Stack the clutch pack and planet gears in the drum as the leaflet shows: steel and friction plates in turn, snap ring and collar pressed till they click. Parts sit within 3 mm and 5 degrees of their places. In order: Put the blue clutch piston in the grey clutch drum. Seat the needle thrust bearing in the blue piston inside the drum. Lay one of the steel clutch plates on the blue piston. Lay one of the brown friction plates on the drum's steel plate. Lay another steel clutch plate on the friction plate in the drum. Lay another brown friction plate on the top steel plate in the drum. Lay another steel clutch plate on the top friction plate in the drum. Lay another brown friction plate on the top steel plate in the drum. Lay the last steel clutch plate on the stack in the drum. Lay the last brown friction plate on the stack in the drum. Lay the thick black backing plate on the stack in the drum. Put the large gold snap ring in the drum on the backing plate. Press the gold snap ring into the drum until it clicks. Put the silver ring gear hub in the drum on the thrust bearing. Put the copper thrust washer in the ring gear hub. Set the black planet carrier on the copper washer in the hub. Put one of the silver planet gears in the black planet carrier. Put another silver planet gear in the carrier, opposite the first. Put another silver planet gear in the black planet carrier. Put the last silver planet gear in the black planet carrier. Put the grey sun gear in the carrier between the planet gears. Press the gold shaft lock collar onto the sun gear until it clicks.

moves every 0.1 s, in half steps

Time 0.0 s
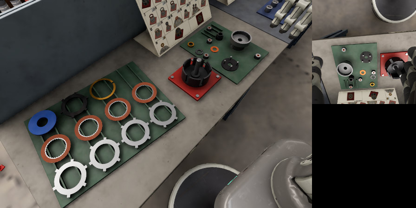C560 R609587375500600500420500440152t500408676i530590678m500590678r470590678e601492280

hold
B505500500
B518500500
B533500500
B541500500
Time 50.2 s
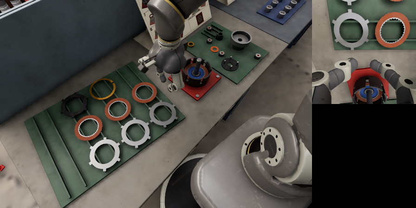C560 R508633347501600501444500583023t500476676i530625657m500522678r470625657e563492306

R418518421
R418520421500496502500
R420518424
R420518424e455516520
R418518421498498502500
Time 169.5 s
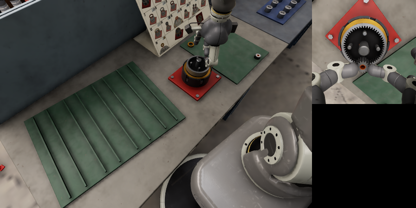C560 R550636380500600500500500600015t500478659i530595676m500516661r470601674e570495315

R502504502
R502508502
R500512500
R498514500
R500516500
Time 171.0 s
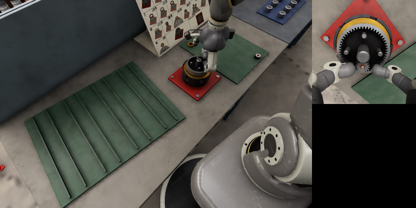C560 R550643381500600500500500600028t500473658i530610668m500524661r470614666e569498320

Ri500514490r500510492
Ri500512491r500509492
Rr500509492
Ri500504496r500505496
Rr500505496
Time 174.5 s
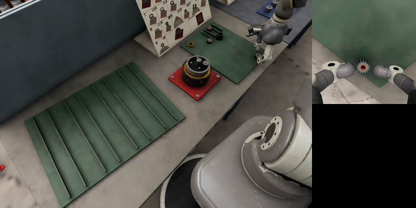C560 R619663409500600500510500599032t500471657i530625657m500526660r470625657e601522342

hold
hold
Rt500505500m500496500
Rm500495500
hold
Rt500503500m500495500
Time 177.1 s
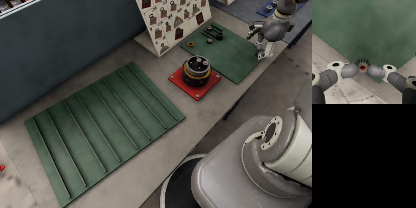C560 R618658409500600500510500599015t500478659i530602672m500516660r470603673e600519340

R447458483t500511494i500496502m500484491r500495502
R423452474498498500500i500495502r500495502
R408452469498496500500e458454464
R402456467i500497502r500497501
R402458465498498500500
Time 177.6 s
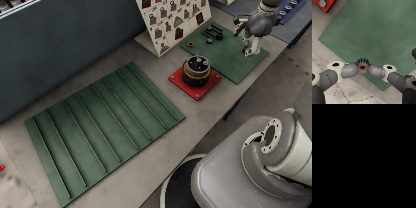C560 R594644400501600500507499600015t500478659i530597675m500516660r470596675e589507331

R400458467498496502500
R400458467500496502500
R402458467500496500500
R400458467498496500500
R400460467
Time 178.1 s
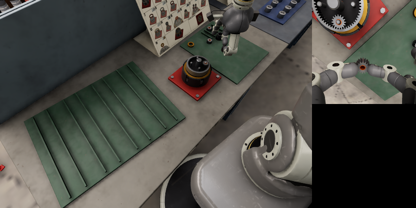C560 R569634392501600501504499600015t500478659i530596676m500516660r470595676e576498319

R402462467498496502500
R402466467
R402480467498496502500
R410498469
R431518478500498500500
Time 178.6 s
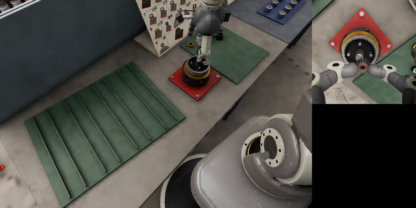C560 R542627383500600500501500600015t500478659i530596676m500516660r470595676e567494312

R455534486500498500500
R476542491
R490538497e502512528
R498522500
hold
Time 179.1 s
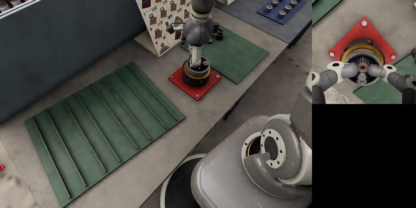C560 R536636381501600500500500600015t500478659i530596676m500516660r470595676e565497318

hold
hold
R500502500
R500504500500498500500
R500508498
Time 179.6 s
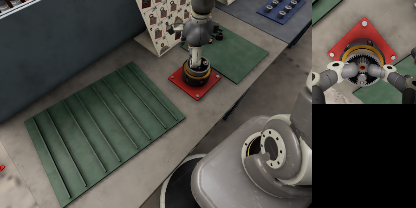C560 R536637380500600500500500600015t500478659i530596676m500516660r470595676e565497318

R500510498
R500514500
R500516500
R500518500
R500520500t500509495i500499500m500488494
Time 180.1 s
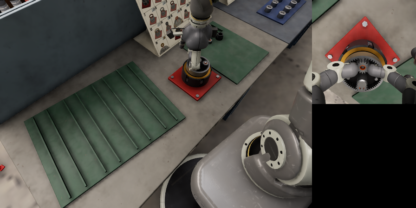C560 R535641380500600500499500600015t500478659i530596676m500516660r470595676e564498321

R500514500t500503498m500496498
Rt500499500i500501500m500501500
Rt500497500i500501500m500502500
Rt500496500m500504500
Rt500493500i500506497m500508500r500507497
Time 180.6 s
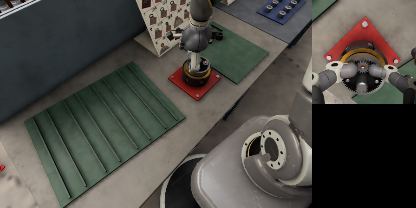C560 R535643380500600500499500600020t500475659i530596676m500519661r470595676e564499322

Rt500496500i500516491r500518490
Rt500498500i500517490r500520489
Ri500516489r500516490
Rt500501500i500513490r500512491
Ri500511491r500509493
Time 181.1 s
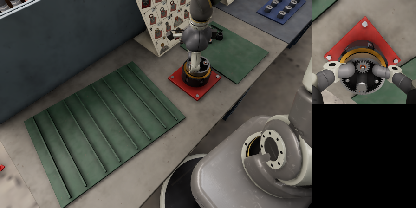C560 R535643380500600500499500600029t500472658i530616664m500525661r470617663e564499322

Ri500508494r500507494
hold
hold
R500480500r500501499
R502460502500502500500
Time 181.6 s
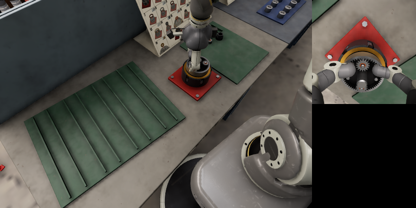C560 R536640381500600500500500600028t500473658i530624657m500525661r470624657e564498321

R506454506500508500500
R509462517500516500500t500498500m500502500
R520480539500534500500
R533498558498552500500
R540514572498562502500
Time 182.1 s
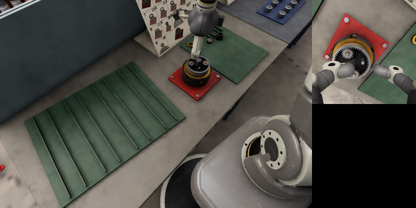C560 R541634390500600499532501595032t500471658i530624657m500526661r470624657e565498320

R544524578500568500500
R546528579502572498500
R546530579502572500500
R546532581502572500500e503544558
R546534581502572500500
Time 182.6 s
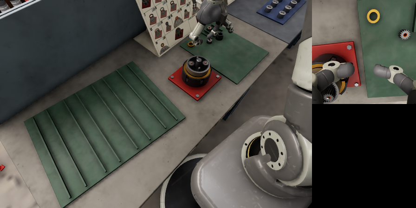C560 R554642413500600499585501552032t500471658i530624657m500527661r470624657e565509336

R546536579502572498500
R544536578502570498500
R544540576502568500500
R540542568502562500500
R529538550502544498500
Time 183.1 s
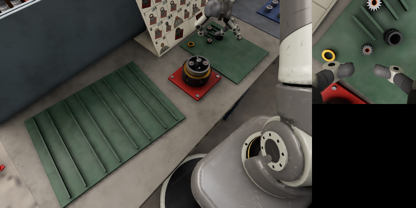C560 R566653433500600498600500490032t500471658i530624657m500527661r470624657e563525352

R514530529504526498500
R507518512504512500500
hold
hold
hold
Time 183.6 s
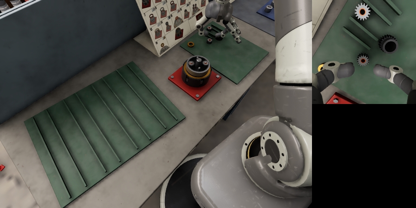C560 R567656436500600500598500482032t500471658i530624657m500527661r470624657e563530355

R498514500
R498528500500500498500
R498532500
R500524500
R502512498
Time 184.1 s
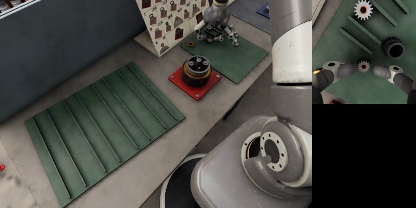C560 R567663436501600500598499482032t500471658i530624657m500527661r470624657e562533357

R500504500
hold
Rt500506499m500495499
Rm500494499
hold
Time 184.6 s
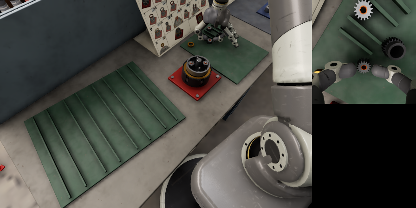C560 R567663436500600500598500482024t500476658i530624657m500522660r470624657e562533358

Rt500503500m500495500
Rt500502500m500495500
Rt500502500m500495500
Rt500503500m500495500
Rt500504500m500501500
Rt500501499m500498499
Rt500504497i500497502m500492496r500495504
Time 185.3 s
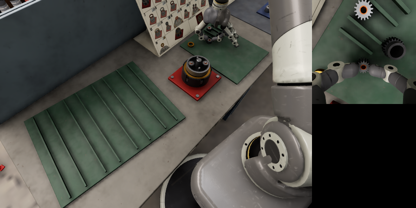C560 R567663436500600500598500482016t500479658i530624657m500518660r470624657e562533358

Rt500507495i500493506m500485492r500493506
Rt500508495i500493506m500484492r500492506
Rt500509495i500492506m500484492r500492506
R500496500i500492506r500492506
R500494500t500510495i500492506r500492505
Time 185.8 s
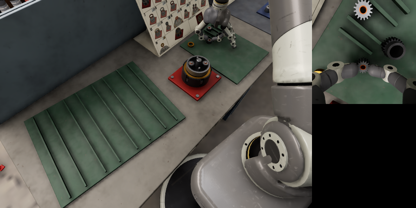C560 R567662436500600500598500482015t500478658i530614666m500517660r470614665e562533357

R500490500i500492505r500492505
R500486500i500492505r500492505
R500486500r500492505
R500486498i500493504r500492504
Rr500491504
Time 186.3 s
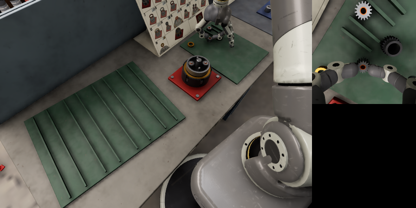C560 R567659436500600500598500482015t500478658i530604672m500517660r470601673e562531356

hold
hold
Ri500498501r500498501
R500496498
R495480488500498500500e507480486
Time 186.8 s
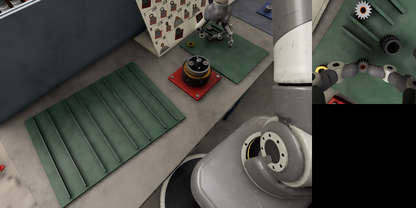C560 R567658435500600500598500482015t500478658i530599675m500517660r470595676e562531356

R486464471500496502500
R473448444500494502500
R460442420500492500500
R451440405500490498500
R451442401498490500500
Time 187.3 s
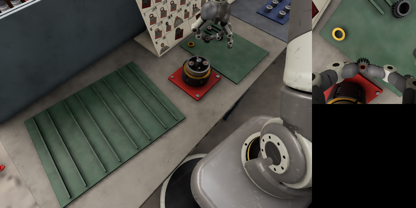C560 R558645418500600501599500489015t500478658i530599675m500517660r470595676e560513341

R451446399498490500500
R451452399498490500500
R451462401496490500500
R457476414496490500500
R471498440
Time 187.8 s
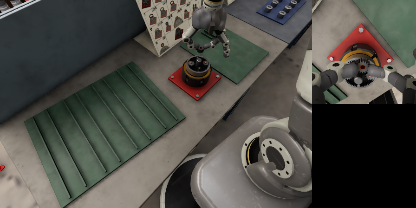C560 R545634390500600501600500499015t500478658i530599675m500517660r470595676e557498319

R484514467498496500500
R493514488
hold
R500500498
hold
hold
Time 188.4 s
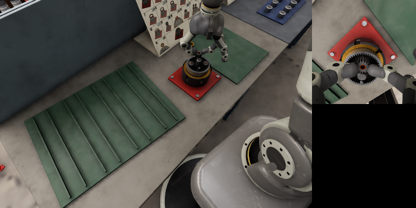C560 R544636387500600500600500500015t500478659i530599675m500517660r470595676e556498318

R498502500
R496504498
R496508498
R498512500
R500514500
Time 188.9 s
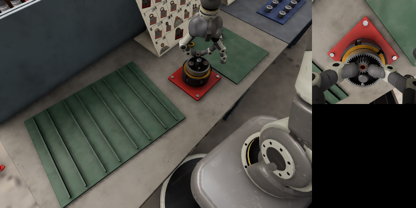C560 R543638387500600500600500500015t500478659i530599675m500517660r470595676e556498319

R500516500
R502520500
R502522500t500508495i500499500m500488494
Rt500503498m500496498
R500504500t500499500i500501500m500501500
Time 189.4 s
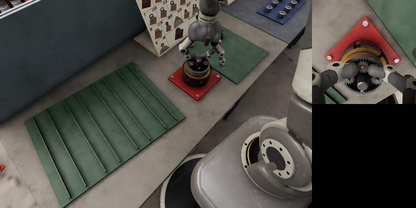C560 R543643387500600500600500500015t500478658i530598675m500517660r470595676e555500322

Rt500498500i500501500m500502500
R500500500t500496500m500504500
Rt500494500i500506497m500507500r500507497
Rt500496500i500514492r500518490
Ri500518488r500520489
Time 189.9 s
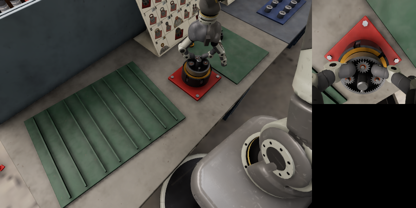C560 R543643387500600500600500500027t500473658i530608670m500523660r470605670e555500322

Ri500514490m500502500r500519487
Rr500514490
Ri500506495r500509493
Ri500505496r500505496
Ri500508493r500502498
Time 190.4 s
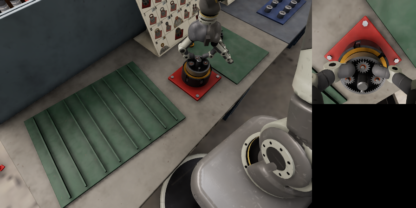C560 R543643387500600500600500500029t500473658i530618663m500524660r470623658e555500322

hold
hold
R500480500i500502498
R500460500e515486477
R504460508
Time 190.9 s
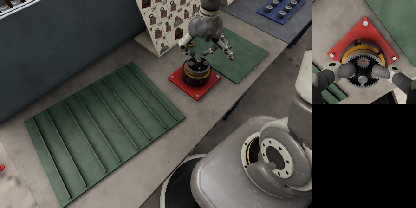C560 R543637387500600500600500500029t500473658i530623659m500524660r470624657e556498319

R509472521500504500500t500498500i500502498m500503500
R517490549498508500500
R528502576498512500500m500502500
R537516594500514500500i500503497
R541524602500516500500
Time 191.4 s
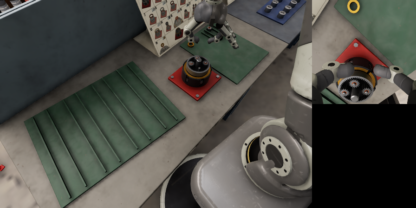C560 R549636403500600500600500491033t500471658i530623659m500527660r470624657e557503328

R538528604500516500500
R540530606502516500500
R540530604502516500500
R540528604502516500500
R538530604504516500500
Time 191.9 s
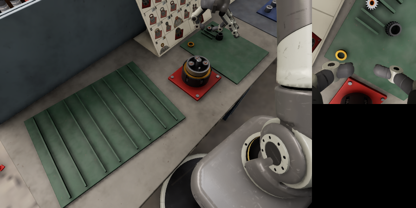C560 R561645435500600499597500475033t500471658i530622659m500527660r470624657e559522349

R538532604504516500500
R537536598502516500500
R533538588502514500500
R525536563504510500500
R514530539504506500500
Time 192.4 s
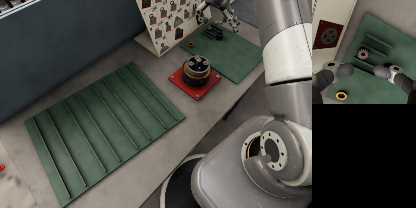C560 R570655457500600499593500463033t500471658i530622659m500527660r470624657e563549365

R505516516
hold
hold
hold
R500516502
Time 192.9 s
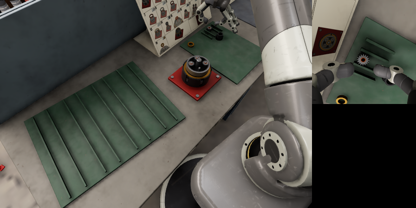C560 R570656459500600500593500462033t500471658i530622659m500527660r470624657e563552366

R500530502
R500532502
R500524500e508512504
R500514500
hold
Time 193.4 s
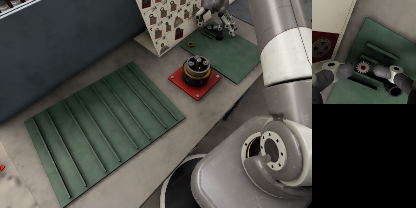C560 R570663459500600500593500462033t500471658i530622659m500527660r470624657e564556368

hold
Rt500505500i500502498m500495500
Rt500506500
Rm500495500
Ri500503497m500495500
Rt500502500m500495500
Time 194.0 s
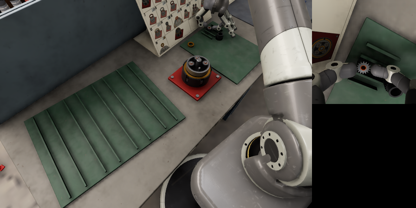C560 R570663459500600500593500462022t500476658i530621660m500521660r470624657e564556368

Rt500503500m500495500
Rt500503500m500495500
Rt500504500m500499500
Rt500501498m500497498
Rt500502498i500502498m500495497r500496503
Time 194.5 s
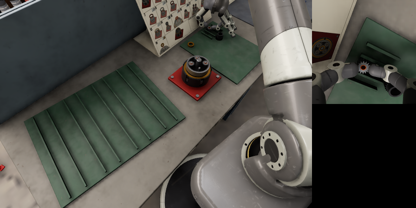C560 R570663459500600500593500462016t500478658i530621661m500517660r470624657e564556368

Rt500503498i500500499m500493497r500494505
R500498500i500499500m500494498r500494505
R500494500r500495504
R500490500t500504498i500501499m500493497r500494505
R500486500t500505497i500502498m500492496r500494505
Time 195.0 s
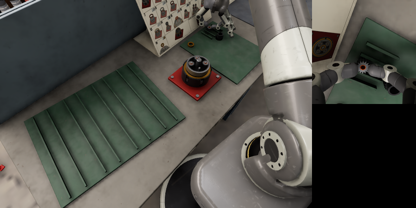C560 R570661459500600500593500462016t500478658i530614666m500517660r470616664e564555368

R500484500t500506497i500502498m500491496r500493505
R500486500i500502499m500490496
R500492498
Rt500507496i500502498m500489494r500495503
Rt500508496m500487494r500495503
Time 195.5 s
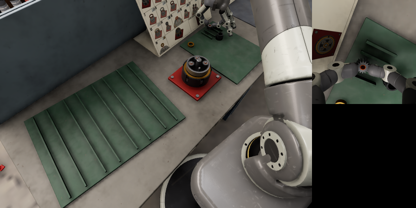C560 R570659459500600500593500462015t500478658i530614666m500516661r470608669e564553367

R500500500t500509496i500497502m500487493r500494503
R498496498t500509495i500493504m500486492r500495503
R497484488500498500500t500510495i500492505m500485492r500495503
R492468472500496500500i500493504r500495502
R483456445500492500500t500511494i500492504m500484491r500495502
